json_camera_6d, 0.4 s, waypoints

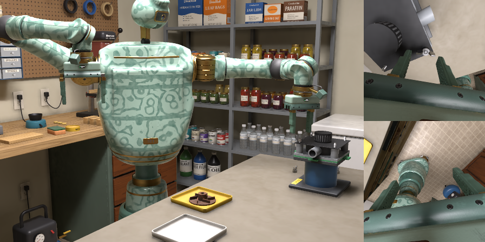R -313 -67 1296, 0 98 18, -98 4 -21, 110. L 415 29 1418, -1 98 18, -96 4 -26, 52. Base. Camera 493, 0 -98 -18
{"right": {"position": [-0.313, -0.067, 1.296], "rotation": [0.216, 0.172, -0.961, -0.976, 0.042, -0.212], "gripper": 0.110}, "left": {"position": [0.415, 0.029, 1.418], "rotation": [0.266, 0.178, -0.947, -0.964, 0.043, -0.263], "gripper": 0.052}, "base": [0.000, 0.000, 0.000]}

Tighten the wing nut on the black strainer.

{"right": {"position": [-0.313, -0.067, 1.296], "rotation": [0.216, 0.172, -0.961, -0.976, 0.042, -0.212], "gripper": 0.110}, "left": {"position": [0.417, 0.025, 1.435], "rotation": [-0.015, 0.186, -0.982, -1.000, -0.005, 0.014], "gripper": 0.003}, "base": [0.000, 0.000, 0.000]}
